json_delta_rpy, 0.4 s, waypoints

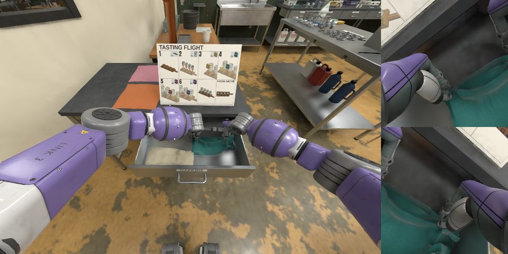R 570 -188 752, -10 0 -99, 99 0 -10, 0, tips 15 34 125, 21 48 125, 4 48 126, -13 47 121. L 572 -32 753, -10 -1 -99, -99 0 10, 0, tips 15 -34 125, 22 -48 125, 3 -48 126, -13 -47 122. Base. Head 0 50. Camera 156 0 1330, 64 0 -77, 0 -100 0

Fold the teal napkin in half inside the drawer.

{"right": {"position": {"x": 6.1, "y": 0.0, "z": -7.2}, "rotation": {"roll": 0.1, "pitch": 0.8, "yaw": 0.0}, "thumb": {"thumb_x": 1.8, "thumb_y": 12.5, "thumb_z": -3.5}, "index": {"index_x": -0.8, "index_y": -6.9, "index_z": -2.4}, "middle": {"middle_x": 0.9, "middle_y": -4.4, "middle_z": -1.9}, "ring": {"ring_x": 0.0, "ring_y": 0.8, "ring_z": 0.0}}, "left": {"position": {"x": 5.5, "y": 0.6, "z": -7.8}, "rotation": {"roll": 0.0, "pitch": 0.9, "yaw": 0.0}, "thumb": {"thumb_x": 0.9, "thumb_y": -14.6, "thumb_z": -4.5}, "index": {"index_x": -1.3, "index_y": 7.5, "index_z": -2.8}, "middle": {"middle_x": 0.8, "middle_y": 4.1, "middle_z": -2.0}, "ring": {"ring_x": 0.0, "ring_y": -0.7, "ring_z": 0.0}}}
